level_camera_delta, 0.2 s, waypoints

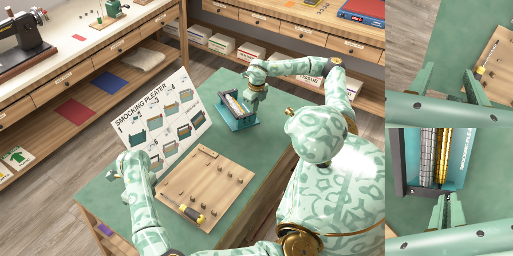R 230 999 1087, 1 100 0, 72 0 69, 8. L -183 913 561, 0 100 0, 49 0 87, 52. Base. Camera 1097, -3 71 70, 100 4 0

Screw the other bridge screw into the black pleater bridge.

R500505500500500500492 L500500500 B500500500
